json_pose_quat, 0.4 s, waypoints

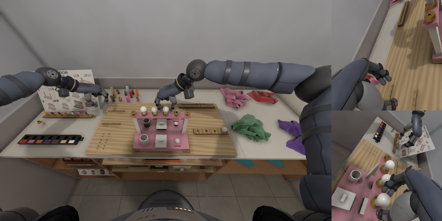R 492 -2 1068, 0 0 -100, 18 98 0, 31, tips 16 24 125, 24 70 125, 6 70 125, -9 40 64, -21 39 58. L 564 356 1034, 1 0 -100, -64 77 0, 35, tips 16 -22 124, 23 -72 125, 6 -72 125, -10 -40 66, -21 -39 59. Base. Head 0 48. Camera 129 -1 1455, 67 0 -74, 0 -100 0
{"right": {"position": [0.492, -0.002, 1.068], "rotation": [0.001, 0.088, 0.996, 0.002], "gripper": 0.031, "thumb": [0.016, 0.024, 0.125], "index": [0.024, 0.070, 0.125], "middle": [0.006, 0.070, 0.125], "ring": [-0.009, 0.040, 0.064], "little": [-0.021, 0.039, 0.058]}, "left": {"position": [0.564, 0.356, 1.034], "rotation": [0.003, -0.340, 0.940, 0.000], "gripper": 0.035, "thumb": [0.016, -0.022, 0.124], "index": [0.023, -0.072, 0.125], "middle": [0.006, -0.072, 0.125], "ring": [-0.010, -0.040, 0.066], "little": [-0.021, -0.039, 0.059]}, "base": [0.000, 0.000, 0.000], "head": [0.001, 0.837]}

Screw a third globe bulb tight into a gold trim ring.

{"right": {"position": [0.493, -0.001, 1.067], "rotation": [0.002, -0.312, 0.950, 0.000], "gripper": 0.030, "thumb": [0.015, 0.024, 0.125], "index": [0.024, 0.069, 0.125], "middle": [0.005, 0.069, 0.125], "ring": [-0.010, 0.040, 0.066], "little": [-0.021, 0.039, 0.059]}, "left": {"position": [0.564, 0.358, 1.034], "rotation": [0.005, -0.341, 0.940, 0.001], "thumb": [0.015, -0.022, 0.124], "middle": [0.006, -0.071, 0.125], "ring": [-0.010, -0.040, 0.065]}}
